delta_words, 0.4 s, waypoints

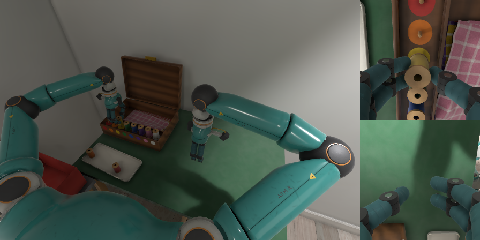R 58 517 391, 0 100 0, -38 0 -93, 24, tips 0 -21 146, 12 20 146, -12 20 147. L -313 588 655, 0 100 0, 38 0 93, 18, tips 0 17 145, 12 -18 146, -12 -17 146. Base. Camera 1479, -2 68 74, 100 3 0

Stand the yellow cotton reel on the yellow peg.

R close 1t500500500i500500500m500500500 L down 11 close 14t500488496i500510497m500509497 B500500500
